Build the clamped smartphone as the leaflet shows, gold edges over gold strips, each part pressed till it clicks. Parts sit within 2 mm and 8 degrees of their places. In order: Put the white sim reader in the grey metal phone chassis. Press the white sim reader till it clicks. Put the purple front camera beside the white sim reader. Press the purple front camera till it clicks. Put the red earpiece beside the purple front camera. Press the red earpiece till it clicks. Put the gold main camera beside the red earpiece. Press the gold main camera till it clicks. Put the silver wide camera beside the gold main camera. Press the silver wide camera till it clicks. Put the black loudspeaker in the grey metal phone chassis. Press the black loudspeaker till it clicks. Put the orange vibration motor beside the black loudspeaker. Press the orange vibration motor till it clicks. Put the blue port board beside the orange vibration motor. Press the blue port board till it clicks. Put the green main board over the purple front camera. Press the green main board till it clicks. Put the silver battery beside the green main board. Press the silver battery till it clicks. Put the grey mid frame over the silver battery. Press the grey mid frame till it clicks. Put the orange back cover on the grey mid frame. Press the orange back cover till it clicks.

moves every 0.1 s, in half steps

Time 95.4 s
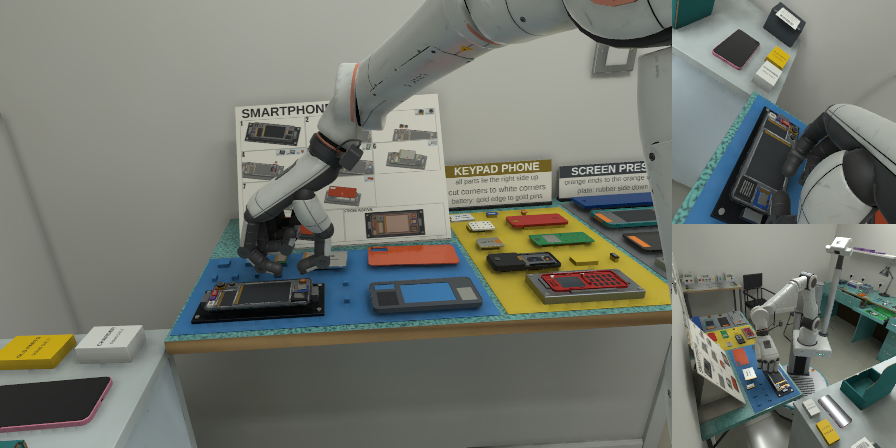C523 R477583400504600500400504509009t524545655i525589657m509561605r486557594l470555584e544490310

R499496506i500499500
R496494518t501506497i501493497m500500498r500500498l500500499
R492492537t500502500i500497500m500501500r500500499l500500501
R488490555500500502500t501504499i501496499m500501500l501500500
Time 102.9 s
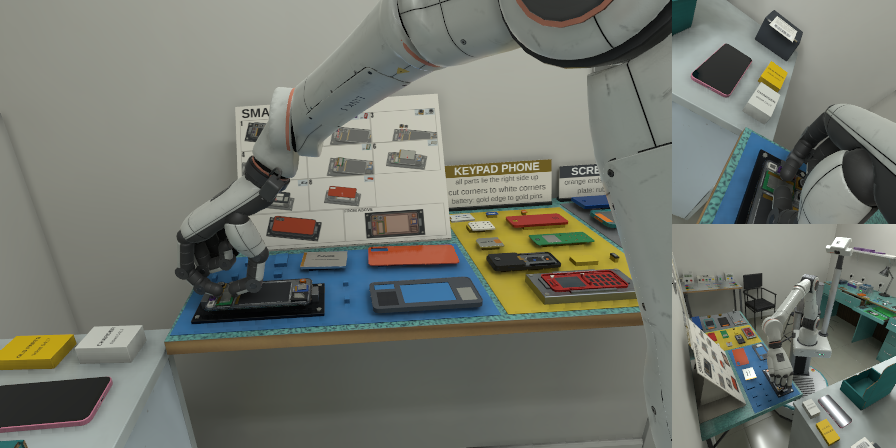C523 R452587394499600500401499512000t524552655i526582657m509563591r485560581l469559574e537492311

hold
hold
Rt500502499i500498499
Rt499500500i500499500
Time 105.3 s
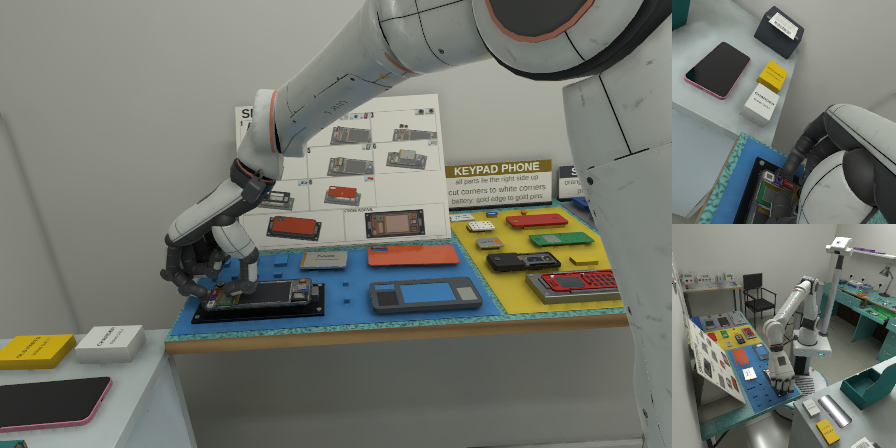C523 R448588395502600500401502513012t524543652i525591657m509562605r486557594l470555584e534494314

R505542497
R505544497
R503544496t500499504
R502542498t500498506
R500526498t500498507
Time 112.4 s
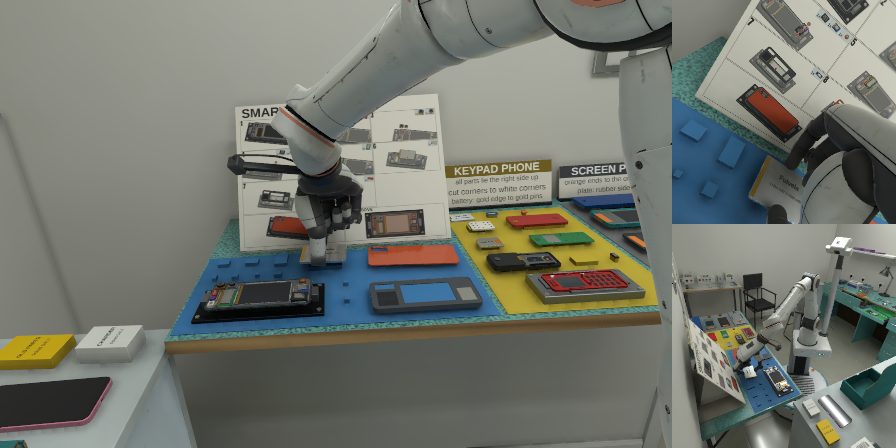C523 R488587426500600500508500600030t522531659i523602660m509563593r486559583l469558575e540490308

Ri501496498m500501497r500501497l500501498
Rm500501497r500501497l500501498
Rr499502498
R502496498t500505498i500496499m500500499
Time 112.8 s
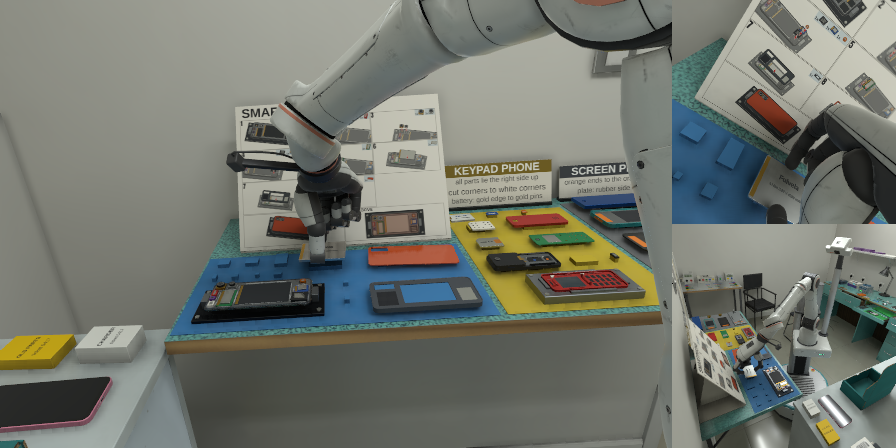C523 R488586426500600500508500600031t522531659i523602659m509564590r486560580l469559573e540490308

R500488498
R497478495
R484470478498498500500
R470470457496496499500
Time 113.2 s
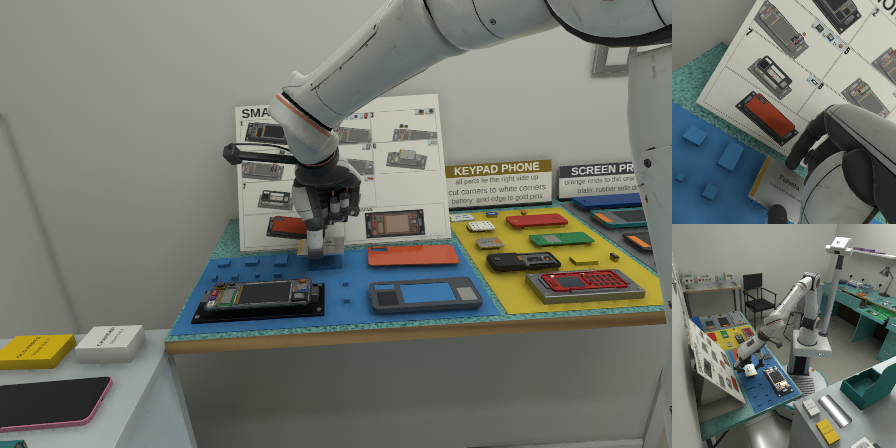C523 R486583424500600499508501600031t522531658i523602659m509564590r485561580l469559573e540490306

R452474437496494501500
R442484424496494501500
R441496420494494501500
R443506421491494502500
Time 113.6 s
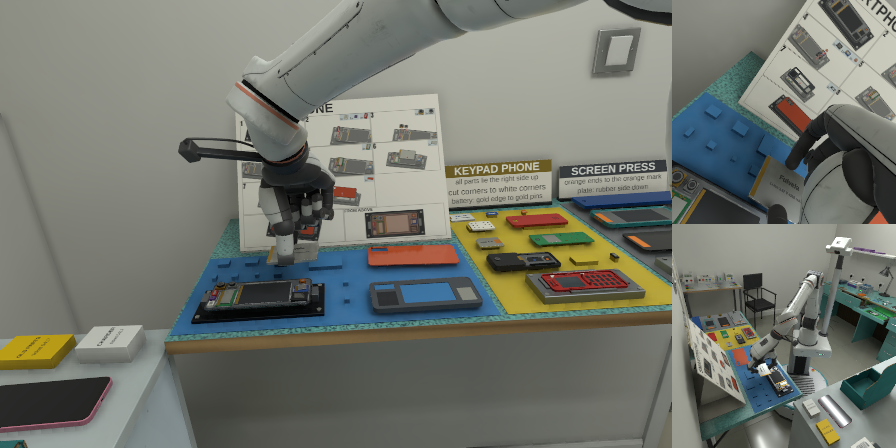C523 R476579411500600497504503600031t522531658i523602659m509564590r485561580l469559573e540488299

R449514432493494503500
R459520444494496501500
R474524466496498501500
R489526483
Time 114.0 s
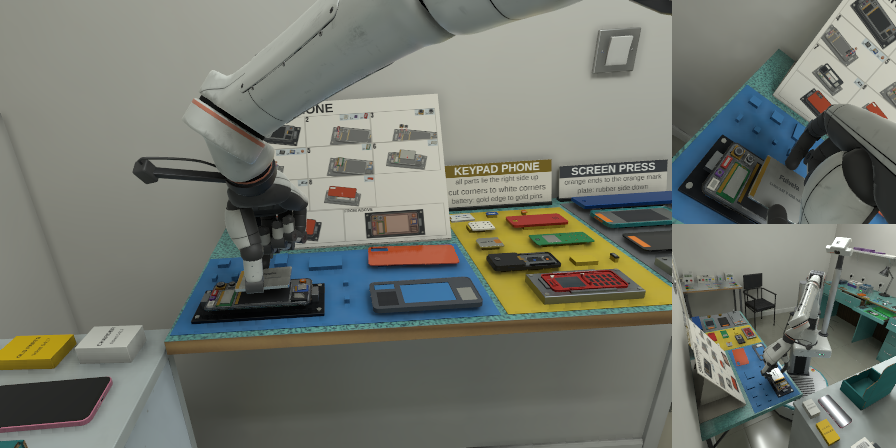C523 R465583397499600493500507600031t522531658i523602659m509564590r485561580l469559573e539487297

R499522494
R500512498
R502504500
hold
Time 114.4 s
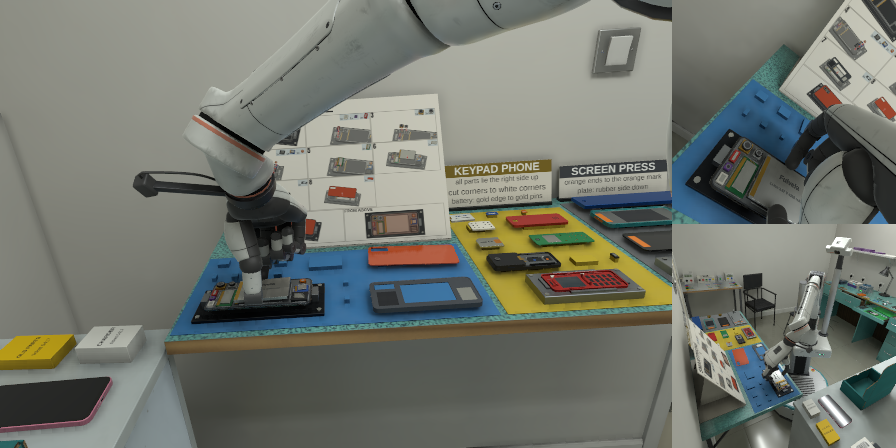C523 R465587396499600493500507600031t522531658i523602659m509564590r485561580l469559573e539488298

hold
Rt501504499i500497499r500500499
Rt500501500i500499500
Rt500499501i500500501r499500500
Rt498499502i500501503r500500501
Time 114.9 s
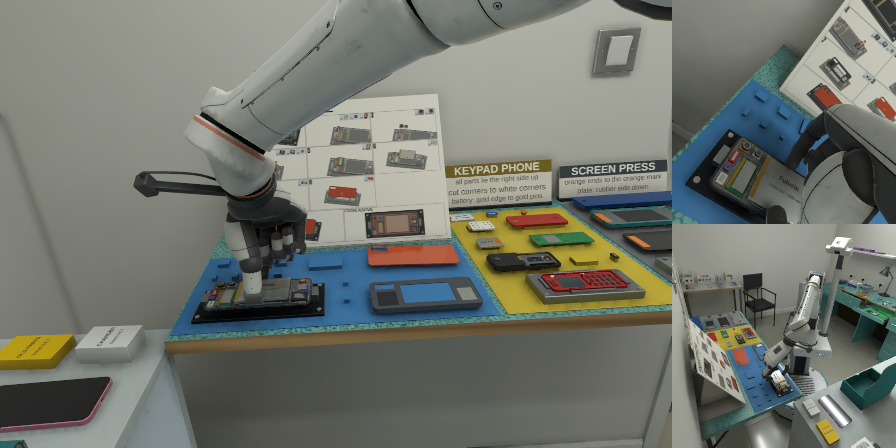C523 R465587396499600493500507600031t522530659i523602659m509564590r485561580l469559573e539488298

R502496498t499500502r500501500
R502488502r500501500
R502484509
R506486530504500499500t501499500m500499504r500499502l500499502
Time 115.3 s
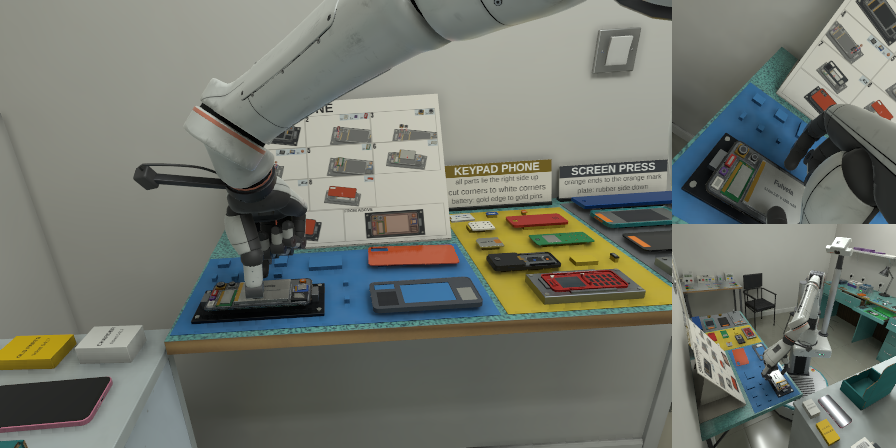C523 R465584398499600493500507600032t521530661i523603662m509564590r485561580l469559573e539488298

R509494547507500497500i500501500m500498509l501497507
R507504536i499501500m500498510r501496506l501498504
R503508517m500500509r500499504l502497505
R502514502504500501500m500500506r500496506l501498504
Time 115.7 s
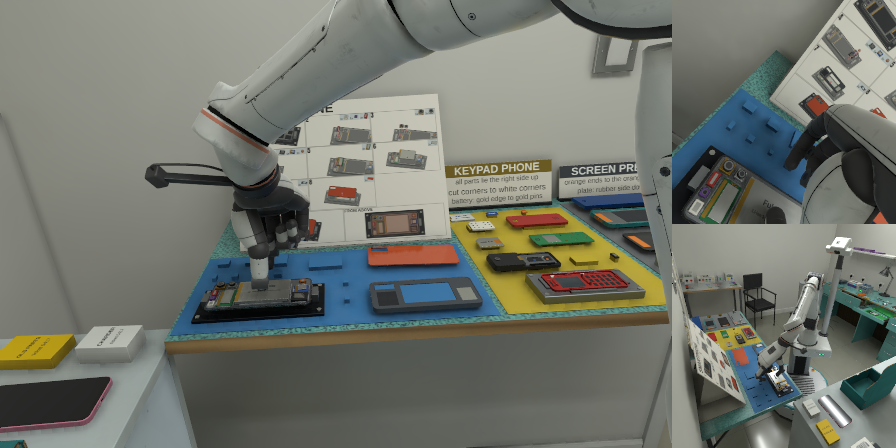C523 R466585404500600495500505600032t522529661i522603662m509562601r486558586l469556579e537489301

R500520498i500501500m500500504r500497505l501498504
R501530494r500498504l501500503
R503542495r500501502
R505546495r500501502l500501502
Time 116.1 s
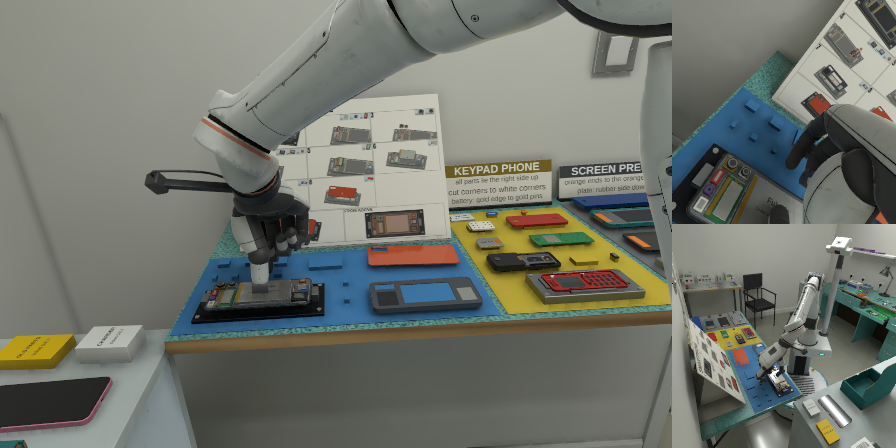C523 R466587404499600496500504600030t520532657i522604662m509562605r486556591l470555583e536489301

R504548499500500498500t502497504r500501502
Rt503496505r500501502
R506536501
R505514503t504496507
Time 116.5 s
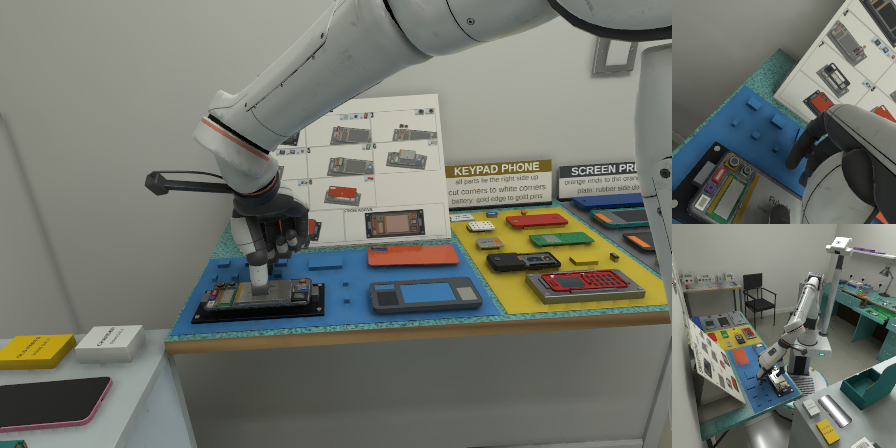C523 R466588404500600495500505600031t520531655i522604662m509562605r486557593l469555585e536489302

R505490505t502496507
R507478504t503496506
R508470500t502496504
R510470500t500500499
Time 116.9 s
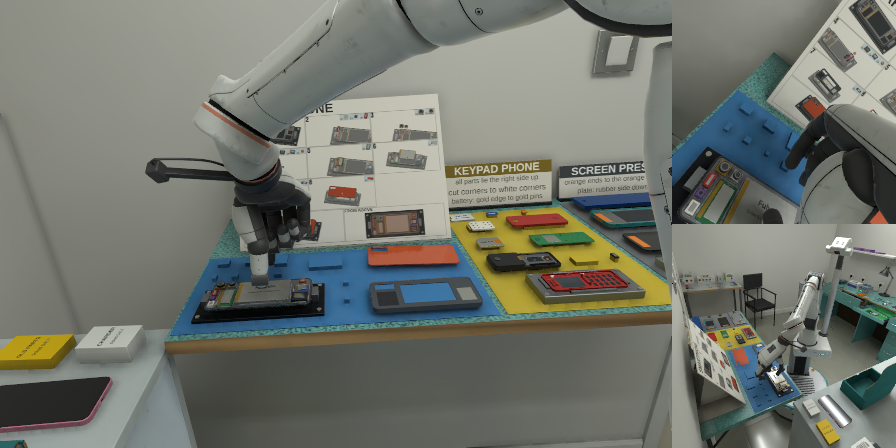C523 R467583405500600496500504600035t524526664i522604662m509562605r486557594l470555585e538489300

R510478500t498502498m500500501
R508490500t498502497
hold
hold
hold
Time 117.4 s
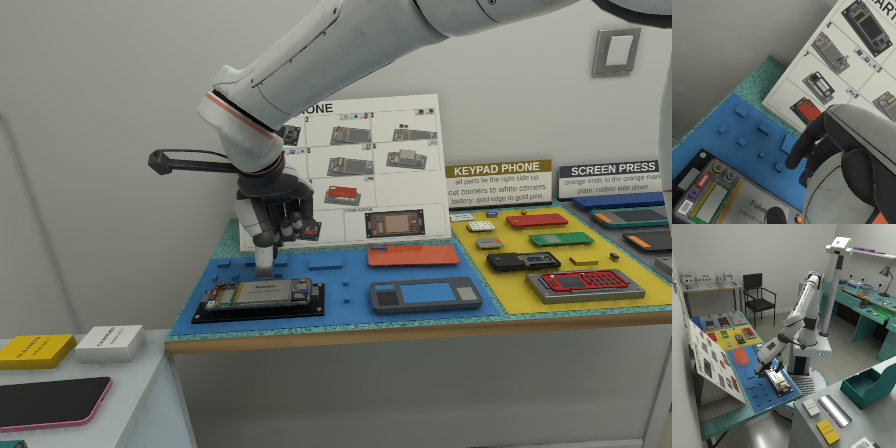C523 R468581405500600496500504600033t522529660i522604662m509562606r486557594l470555585e539488299

R503492496t499496508i499506510
R509484496t500492515i499511516
R530480494t499488514i500512512
R553480491t499491507
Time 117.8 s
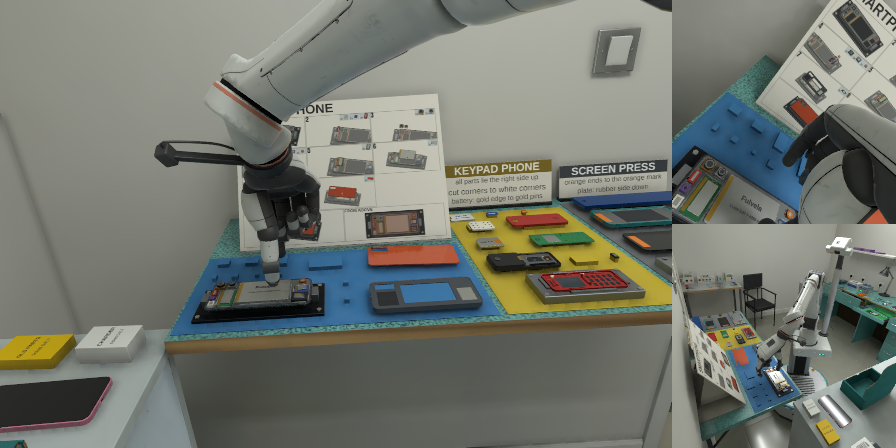C523 R473578404500600497500503600051t521517676i521617678m509562606r486557594l470555585e541487297

R573482485t501495502i500503501
R586486481502500500500t502497500
R594486479t501498500
R594488479t499499500
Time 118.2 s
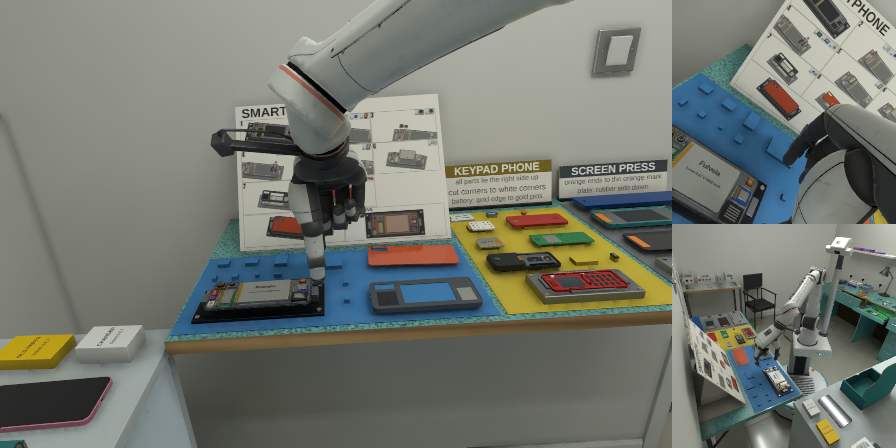C523 R491575400500600498500502600056t522514677i521619678m509562606r486557594l470555585e551484287

R598494480500500498500
R596502479502500498500
R594506481
R592510481
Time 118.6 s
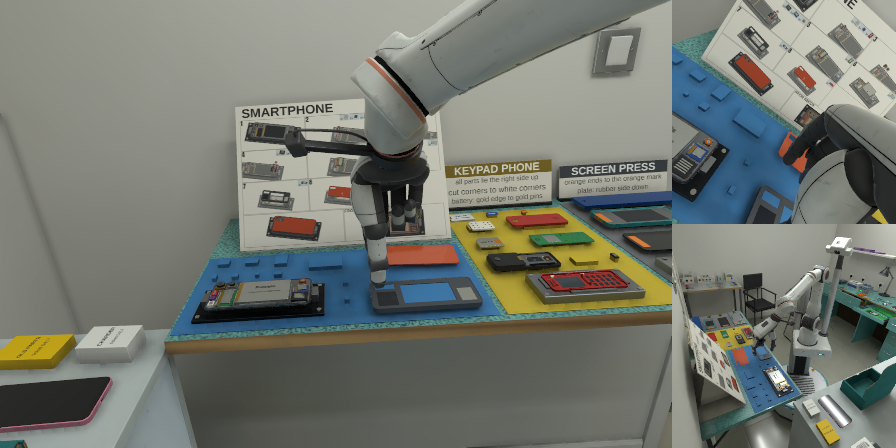C523 R512575396499600499499501600056t521514677i521619678m509562606r486557594l470555585e559484274

R583510483500500498500
R573510485
R558510488
R540512492
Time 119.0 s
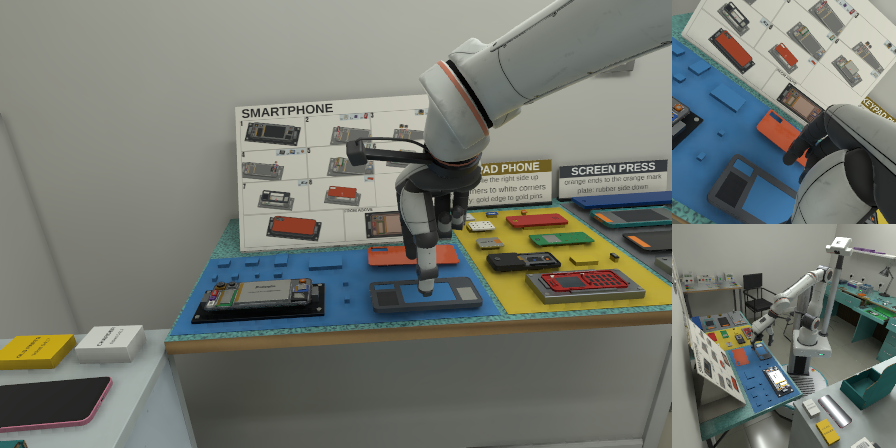C523 R526578393499600500499500600056t521514677i521619678m509562606r486557594l470555585e560485266

R524512495
R511512496
R504506499
hold
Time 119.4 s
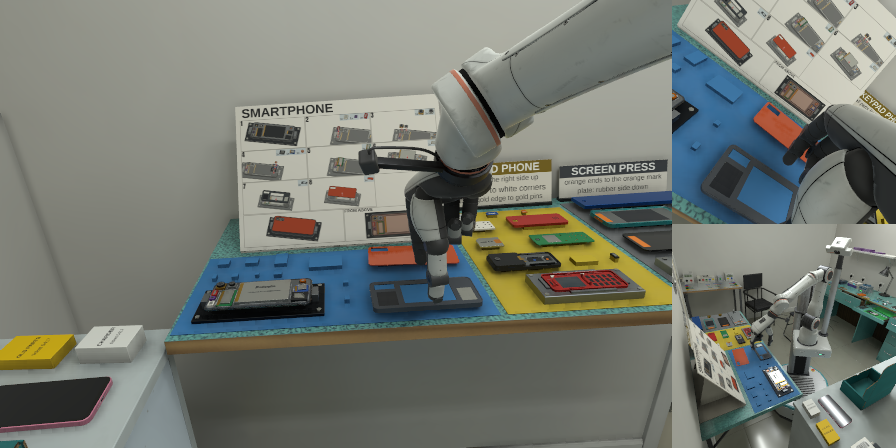C523 R529580392500600500499500600056t521514677i521619678m509562606r486557594l470555585e560485265

hold
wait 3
R498500502
hold
hold
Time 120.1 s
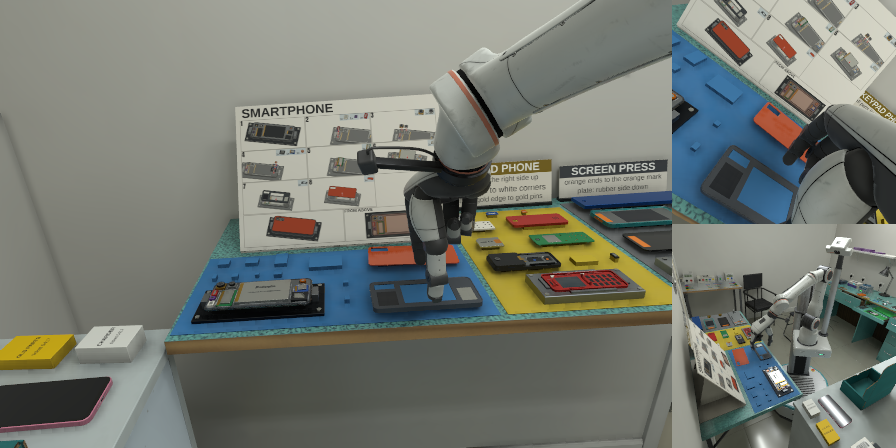C523 R529580393500600500499500600056t521514677i521619678m509562606r486557594l470555585e560485265

hold
R498512500
R494524501
R494530501
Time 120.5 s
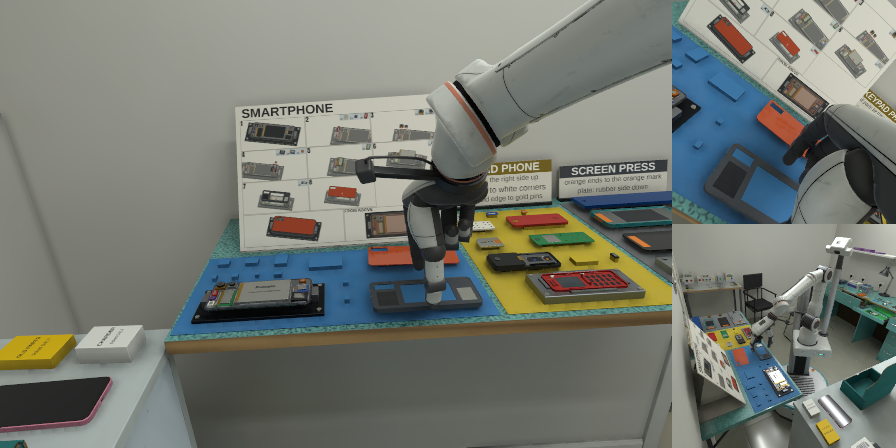C523 R529583393500600500499500600056t521514677i521619678m509562606r486557594l470555585e560485266

R494528501
R496520499
R498512500
R500506500
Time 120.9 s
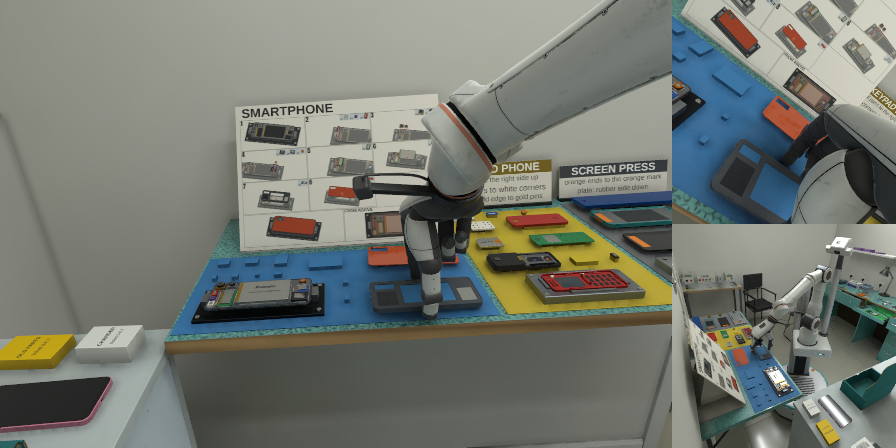C523 R528588393500600500499500600056t521514677i521619678m509562606r486557594l470555585e559485269

hold
R502500498
hold
R500500500
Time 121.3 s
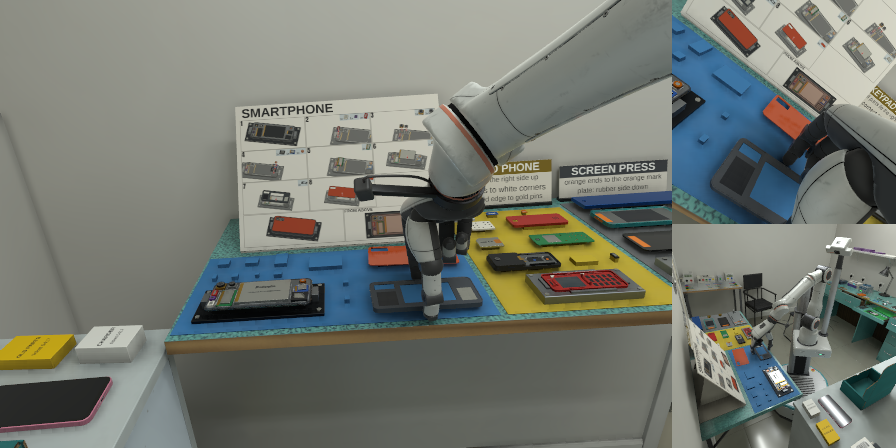C523 R528588393500600500499500600056t521514677i521619678m509562606r486557594l470555585e559485268

hold
Rt500503500i500498500
Rt500505500i500495500
Rt500505500
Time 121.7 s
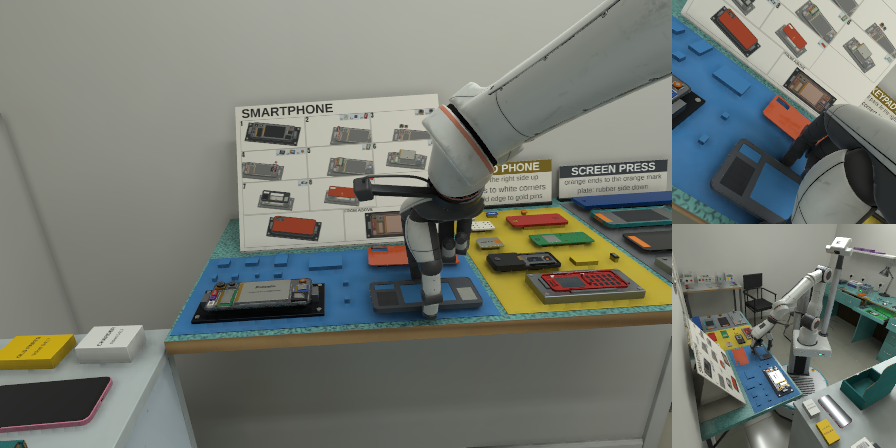C523 R528588393500600500499500600050t521517677i521616678m509562606r486557594l470555585e559485269

Rt500504499i500495499
Rt500504497i500495495
Rt500503498i500498500
Rt500504501i500497502m500500498r500500499l501500499
